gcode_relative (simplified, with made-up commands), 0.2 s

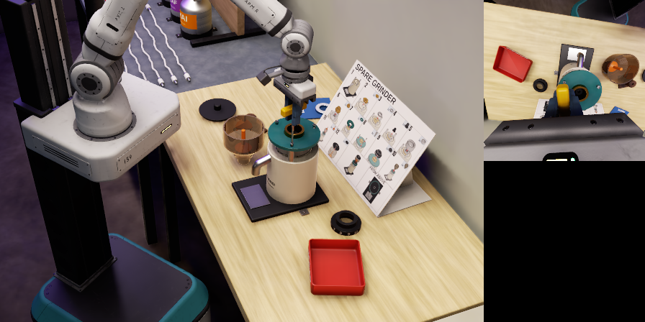R 509 208 302, 0 0 -100, -93 38 0, 16. Base. Camera 1201 -1017 1343, -43 63 -64, 82 57 0

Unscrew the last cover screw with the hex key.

G91 G1 X0.0 Y0.0 Z0.0 A0.0 B0.0 C9.7 S0.0
